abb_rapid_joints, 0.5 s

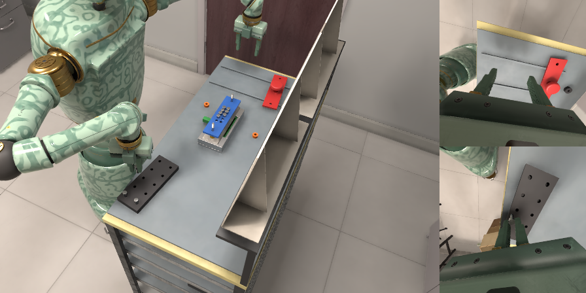R joints 108 74 -92 131 -122 113 -94, 388 -308 89, 0 0 -100, 92 40 0, 12. L joints 99 62 -75 106 140 -129 0, 484 332 129, -1 -1 -100, 100 -1 -1, 65. Torso joints 251. Base. Camera 845 -808 984, -23 59 -77, 91 41 4
T_ROB_R: MoveAbsJ [108.5,73.8,-91.7,130.6,-122.4,113.0,-93.6], vmax, fine, tool0;
T_ROB_R: g_MoveTo 11.6;
T_ROB_L: MoveAbsJ [99.2,62.4,-74.6,105.6,139.8,-129.5,-0.4], vmax, fine, tool0;
T_ROB_L: g_MoveTo 65.4;
Set_torso [251.2];
Set_base [0.0,0.0,0.0];

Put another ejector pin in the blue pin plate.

T_ROB_R: MoveAbsJ [113.8,50.6,-89.1,121.8,-116.8,116.1,-87.5], vmax, fine, tool0;
T_ROB_R: g_MoveTo 8.8;
T_ROB_L: MoveAbsJ [99.2,62.4,-74.5,105.6,139.9,-129.4,-0.4], vmax, fine, tool0;
